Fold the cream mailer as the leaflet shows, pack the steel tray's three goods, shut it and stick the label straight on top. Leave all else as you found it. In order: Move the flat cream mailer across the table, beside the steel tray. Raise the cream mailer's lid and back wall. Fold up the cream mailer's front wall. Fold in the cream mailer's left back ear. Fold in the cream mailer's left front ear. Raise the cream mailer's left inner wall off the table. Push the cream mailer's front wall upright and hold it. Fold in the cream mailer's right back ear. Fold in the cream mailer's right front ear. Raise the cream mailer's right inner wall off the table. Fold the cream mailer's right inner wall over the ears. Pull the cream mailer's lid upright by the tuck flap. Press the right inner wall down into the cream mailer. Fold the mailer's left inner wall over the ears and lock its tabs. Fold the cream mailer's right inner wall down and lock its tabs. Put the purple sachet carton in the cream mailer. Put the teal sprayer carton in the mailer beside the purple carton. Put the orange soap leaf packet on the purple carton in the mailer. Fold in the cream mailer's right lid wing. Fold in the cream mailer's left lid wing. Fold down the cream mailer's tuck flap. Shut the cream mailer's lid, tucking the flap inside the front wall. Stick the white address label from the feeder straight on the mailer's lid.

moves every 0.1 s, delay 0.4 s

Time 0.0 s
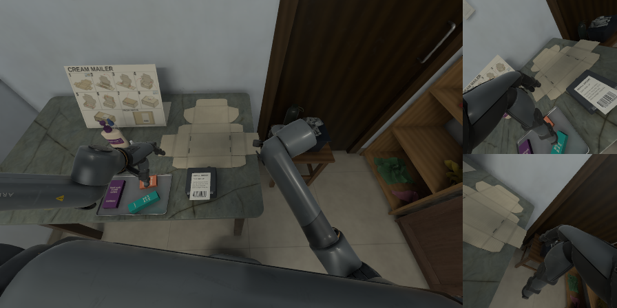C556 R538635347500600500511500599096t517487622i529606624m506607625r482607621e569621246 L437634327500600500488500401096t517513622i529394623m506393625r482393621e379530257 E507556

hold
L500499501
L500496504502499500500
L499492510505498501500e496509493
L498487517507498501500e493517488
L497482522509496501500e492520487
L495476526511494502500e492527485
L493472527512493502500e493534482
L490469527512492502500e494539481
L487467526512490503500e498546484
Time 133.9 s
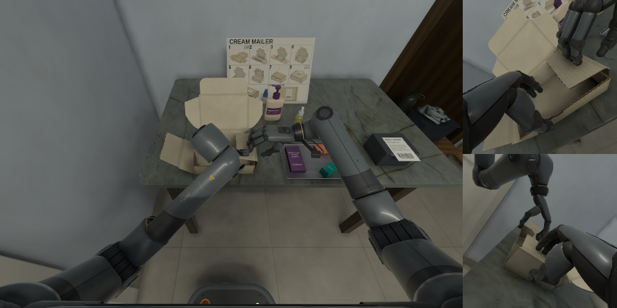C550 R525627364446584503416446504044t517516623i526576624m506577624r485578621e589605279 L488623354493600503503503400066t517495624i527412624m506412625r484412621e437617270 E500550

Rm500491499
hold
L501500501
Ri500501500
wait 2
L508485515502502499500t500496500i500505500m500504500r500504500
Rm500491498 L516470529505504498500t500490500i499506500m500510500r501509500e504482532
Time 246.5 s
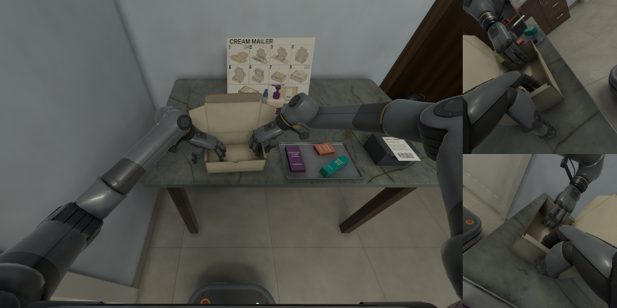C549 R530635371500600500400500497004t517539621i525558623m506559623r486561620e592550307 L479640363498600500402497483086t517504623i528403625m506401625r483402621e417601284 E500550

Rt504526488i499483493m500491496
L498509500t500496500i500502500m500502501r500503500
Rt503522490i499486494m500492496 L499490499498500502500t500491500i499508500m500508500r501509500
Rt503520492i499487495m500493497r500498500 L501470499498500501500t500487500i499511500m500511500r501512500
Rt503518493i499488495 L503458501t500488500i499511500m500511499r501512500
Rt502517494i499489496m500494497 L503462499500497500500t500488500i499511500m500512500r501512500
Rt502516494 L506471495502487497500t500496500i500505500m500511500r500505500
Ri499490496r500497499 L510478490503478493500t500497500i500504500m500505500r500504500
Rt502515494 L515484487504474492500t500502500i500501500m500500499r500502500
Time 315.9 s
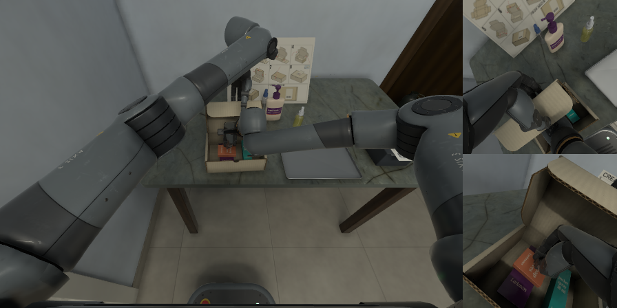C550 R497632377481598496476499597000t517539621i524551625m506548622r487548619e585553310 L512600384498583444499444417051t515487623i527420625m506420624r484419621e471551311 E500550

R500498500t501504499i500497499m500500501 Le510494496
Rt503518493i499489495m500494498 Lt501495500e509494496
Rt504526487i499484492m500491495 Le509494496
Rt503517492i499489495m500495497 Le509494496
Rt502507497i500494498m500498499 Lt501495500e509494496
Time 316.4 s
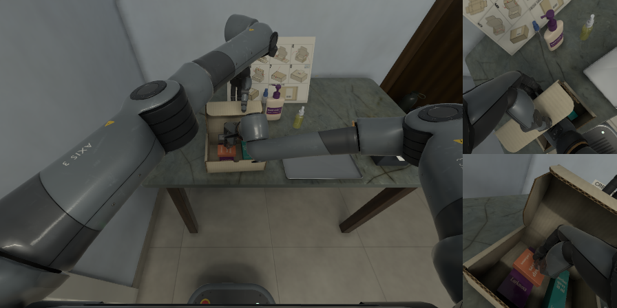C550 R497631375480598503476492597000t516539621i524551625m506553625r487551621e588555308 L511597385501583444501444417051t517488624i527420625m506420624r484420621e475547309 E500550

R500500499t501498500i500499499m500501500 Le509494496
R500499498t501496501i500499500m500501501 Lt501495500e509494496
R500499498i500500499 Le509494496
Lt501495500i500501500e509494496
R500500500 L500501501500500500500
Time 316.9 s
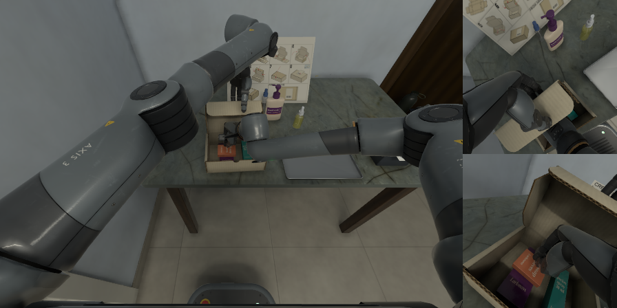C550 R497630375479598503476492597000t515543620i524551625m506551624r487552621e588555308 L511597385501583444501444417051t517487624i527420625m506420624r484420621e475547309 E500550

Rt501504499i500499500m500498499 Lt501495500e509494496
Rt501501499i500502500m500499499
hold
hold
R500498499 L501503500501500500500t500499500m500504501r500505500e484509506
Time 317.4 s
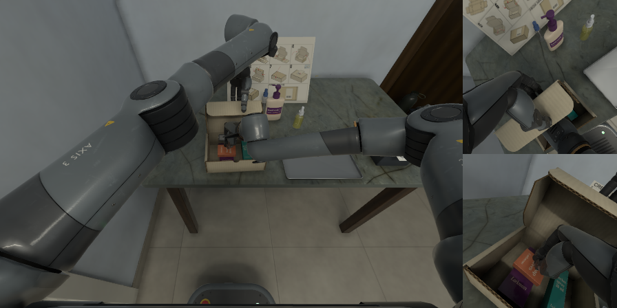C550 R497630375479598503476492597000t515538621i524549624m506551625r487552621e588555307 L511597385501583444500444417050t517487624i527420625m506420624r484420621e475547309 E500550

R500495496t501507498i500495499m500497499 L501501500505500500500i500500501e462521513
R500493495t500493502i500501501m500501501 L500497500507500500500t500498500i500501500m500499500e459520510
R502492490503500499500t500493502 L499495499509500500500t501491499i500504499m500499499r500502500
R506491482506498498500m500501500 L500496497510500500500i500504499
R510488477510497498500t500498501 L501496497510500500500m500501500r500501500
